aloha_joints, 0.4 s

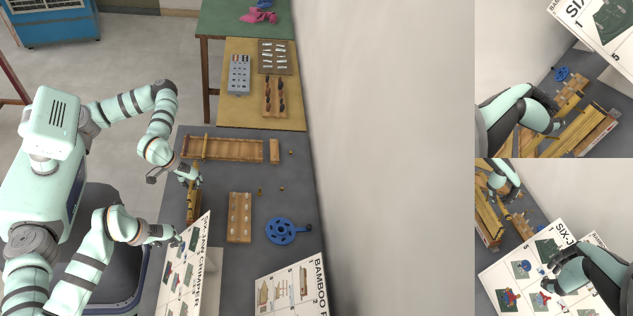R joints 114 93 -64 134 119 -94 89, 448 -203 238, 0 0 -100, 98 19 0, 19, tips 12 24 104, 18 55 105, 3 56 105. L joints 111 47 -66 116 108 -117 125, 499 17 181, 0 4 -100, -100 9 0, 9, tips 13 -29 104, 18 -50 105, 3 -50 105. Torso joints 138. Base. Camera 594 -561 1063, 6 62 -78, 100 -3 5
[1.946, 0.813, -1.159, 2.018, 1.889, -2.048, 2.189, 0.11, 0.013, -0.029, 0.104, 0.018, -0.050, 0.105, 0.003, -0.050, 0.105, 1.987, 1.622, -1.112, 2.335, 2.081, -1.634, 1.548, 0.24, 0.012, 0.024, 0.104, 0.018, 0.055, 0.105, 0.003, 0.056, 0.105, 0.138, 0.000, 0.000, 0.000]

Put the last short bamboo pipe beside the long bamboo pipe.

[1.934, 0.813, -1.164, 2.025, 1.875, -2.043, 2.191, 0.00, 0.014, -0.036, 0.102, 0.017, -0.045, 0.104, 0.003, -0.048, 0.104, 1.987, 1.623, -1.112, 2.335, 2.081, -1.634, 1.548, 0.24, 0.012, 0.024, 0.104, 0.018, 0.055, 0.105, 0.003, 0.055, 0.105, 0.138, 0.000, 0.000, 0.000]
